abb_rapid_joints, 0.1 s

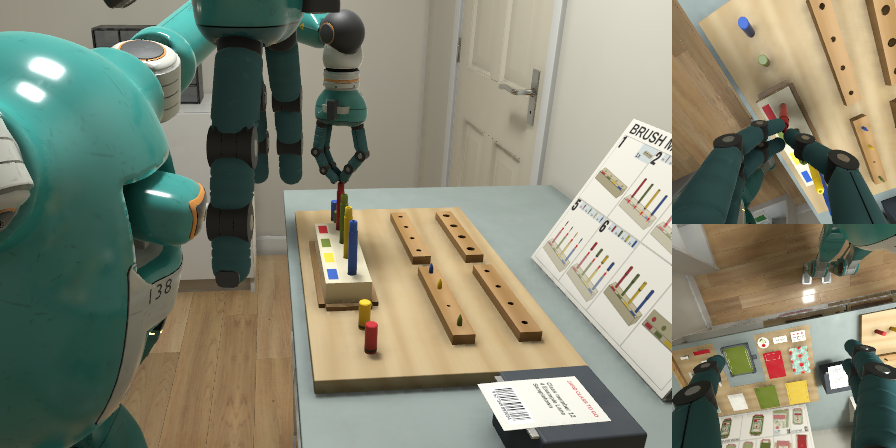R joints 131 104 -74 114 125 -115 -44, 321 -354 373, 0 0 -100, 0 100 0, 126, tips 0 -75 146, 12 74 147, -12 74 147. L joints 96 107 -74 130 -74 83 23, 347 350 170, 0 0 -100, 93 -38 0, 0, tips 0 8 145, 12 -7 147, -12 -6 146. Torso joints 449. Base. Camera 379 -688 493, -3 93 -37, 100 4 1
T_ROB_R: MoveAbsJ [130.7,103.7,-73.9,113.6,125.1,-114.9,-43.6], vmax, fine, tool0;
T_ROB_R: g_MoveTo 126.1;
T_ROB_R: Set_thumb [0.0,-74.9,145.6];
T_ROB_R: Set_index [11.5,73.6,146.7];
T_ROB_R: Set_middle [-11.5,73.6,146.7];
T_ROB_L: MoveAbsJ [96.3,106.5,-74.2,129.6,-74.2,83.1,22.8], vmax, fine, tool0;
T_ROB_L: g_MoveTo 0.0;
T_ROB_L: Set_thumb [0.0,8.2,145.2];
T_ROB_L: Set_index [11.5,-7.4,147.1];
T_ROB_L: Set_middle [-11.5,-5.8,145.8];
Set_torso [449.1];
Set_base [0.0,0.0,0.0];

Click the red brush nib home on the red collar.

T_ROB_L: MoveAbsJ [96.7,106.7,-73.7,129.4,-73.6,83.8,22.7], vmax, fine, tool0;
T_ROB_L: Set_thumb [0.0,3.4,143.5];
T_ROB_L: Set_index [11.5,-0.7,144.4];
T_ROB_L: Set_middle [-11.5,-2.9,144.9];
Set_base [-0.1,0.1,0.0];
